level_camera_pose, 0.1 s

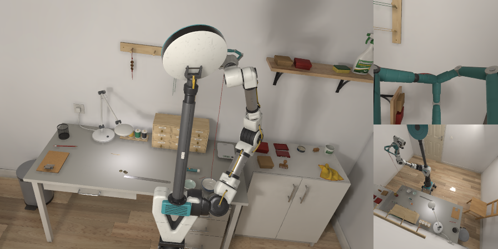R 257 518 1482, -1 -9 100, 39 -92 -8, 0, tips 0 -2 166, 4 4 167, -4 4 167. Base. Camera 1503, 6 56 82, 99 -10 0
R564629620499491600539408492000t500500500i500500500m500500500 B500500500

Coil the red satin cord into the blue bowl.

R572629619505491599538408490029t500520486i476485481m524485481
